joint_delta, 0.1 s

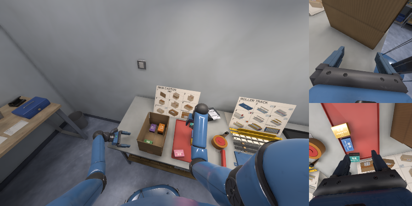R joints 21 13 108 1 -113 5, 492 -372 185, 13 -4 -99, 44 90 2, 64. L joints 14 16 65 56 -98 74, 507 131 76, -3 -85 -53, -100 3 0, 94. Torso joints 774. Base. Camera 109 -13 882, 69 -12 -72, -17 -99 0

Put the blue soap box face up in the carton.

R554530380492526443500 B500500500
